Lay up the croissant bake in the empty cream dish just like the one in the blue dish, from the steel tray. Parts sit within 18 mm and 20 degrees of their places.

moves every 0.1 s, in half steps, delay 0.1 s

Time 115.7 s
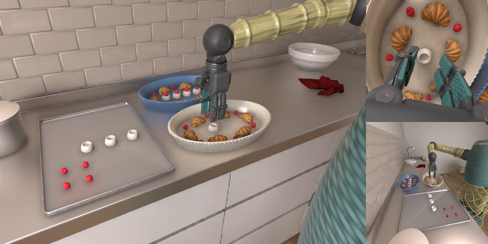C531 R521595424500600500454500589041e636518454

R389492472
R392496473
R393500471
R393502471
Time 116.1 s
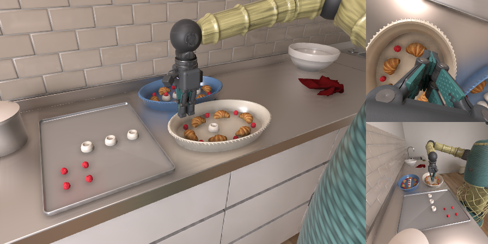C531 R499592418501600501454500589000e611514453

R391502471
R392500473501500502526e396508478
R391500471e399510475
R391502471e399512471
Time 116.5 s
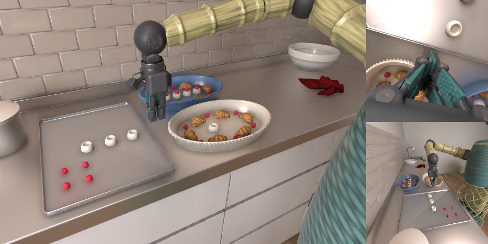C531 R476592412501600500454500589000e588514449

R389502472
R391502471
R392504473
R396512474501500502521
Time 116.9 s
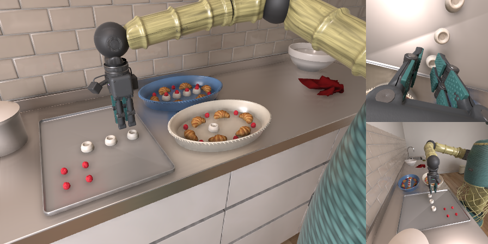C531 R452592405501600500454500589026e565516441

R399518475
R417524480
R444532485
R473528494
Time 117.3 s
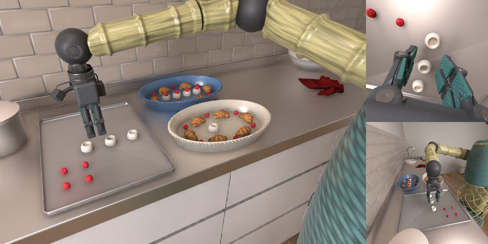C531 R432596400502600500454501589047e546521431

hold
hold
R500500500
hold
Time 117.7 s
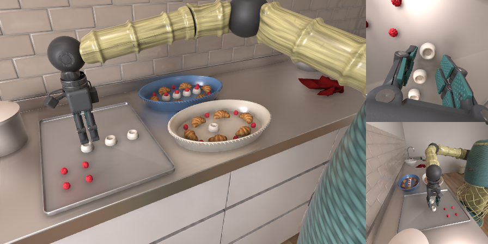C531 R428599399501600500455500589047e543523429

R500512500
R502534499
R502548499
R502546499
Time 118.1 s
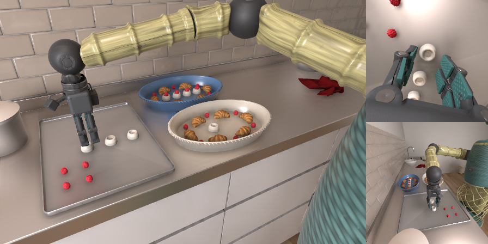C531 R428603399501600500454500589047e542525429

R501532497
R501516497
hold
hold
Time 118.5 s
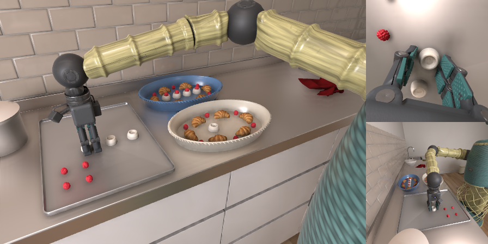C531 R428610399501600500454500589047e542528429

R500500500500500500490
hold
hold
hold
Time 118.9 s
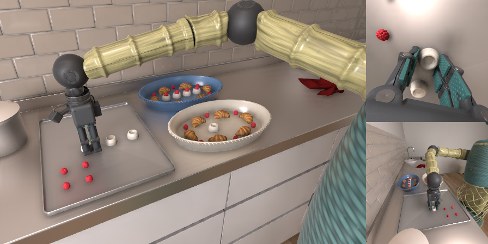C531 R428610399501600500455500589038e542528429

R500486500
R500462500
R514440504
R539428510
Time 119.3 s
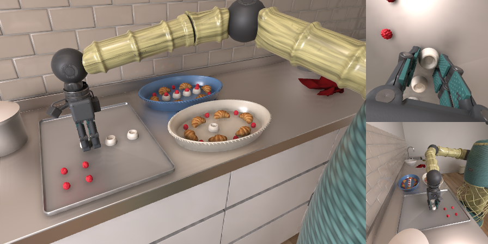C531 R428605399500600500454500589037e542526429

R567434522
R589456527
R603476529
R605490530e599488549
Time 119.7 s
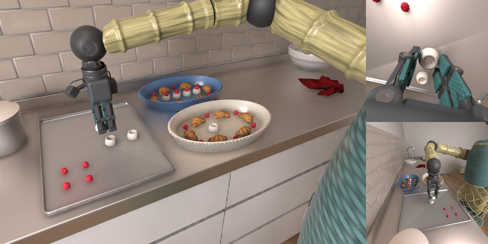C531 R444593403500600501454499589037e555517436

R608496531e603496548
R608500531
R608500531
R607502529
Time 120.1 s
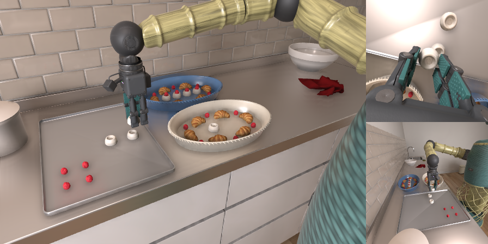C531 R466592410500600501454499589037e577515446

R608502531
R605500530
R608500531e610506520
R608500531
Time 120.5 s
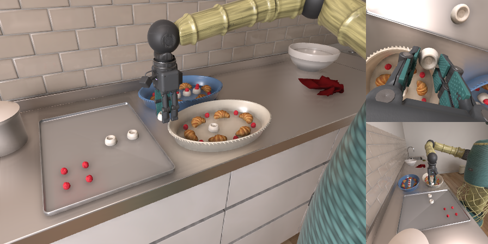C531 R489592417500600501454499589037e599514452

R607502529
R605502530
R607502529
R607502529e617520496
